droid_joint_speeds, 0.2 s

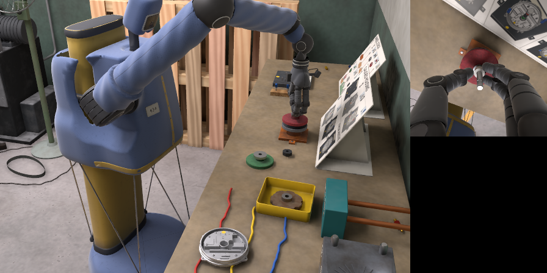R joints 133 -1 -111 96 -63 40 -119, 651 219 115, 0 0 -100, 61 -79 0, 17, tips 0 -22 176, 15 17 177, -15 18 177. Torso joints 454. Base. Camera 1079 -1311 820, -42 77 -47, 88 48 -1

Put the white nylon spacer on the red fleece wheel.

[0.10, 0.00, 0.02, -0.08, -0.06, 0.13, -0.08, 0.75, 0.000, -0.056, 0.003, 0.000, 0.072, 0.003, 0.000, 0.063, 0.003, 0.001, 0.000, 0.000, 0.00]
